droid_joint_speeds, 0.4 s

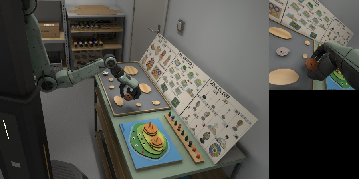R joints 59 2 109 -12 -77 20, 320 -446 107, 1 1 -100, 18 -98 -1, 50, tips 19 20 149, 31 89 150, 8 89 149, -13 51 68. Torso joints 740. Base. Camera -837 -657 904, 83 13 -54, 21 -97 8

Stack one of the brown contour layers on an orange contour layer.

[0.63, 0.20, -0.12, 0.55, 0.01, -0.88, 0.69, 0.000, 0.000, 0.000, 0.000, 0.000, 0.000, 0.000, 0.000, 0.000, 0.000, 0.000, 0.000, 0.000, 0.000, 0.000, 0.000]
